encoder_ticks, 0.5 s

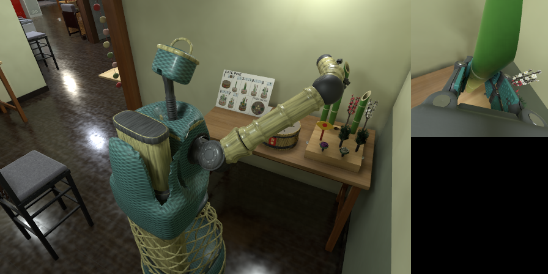R joints 137 39 36 80 82 54 71, 982 -484 336, 64 -38 -66, -52 -86 -1, 37. Torso joints 502. Base. Camera -629 -738 1020, 62 51 -59, 61 -79 -3
3607,2494,2458,2960,2983,2667,2853,37,502,0,0,2048

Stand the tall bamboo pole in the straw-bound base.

3674,2379,2448,3040,3041,2912,3143,26,502,0,0,2048
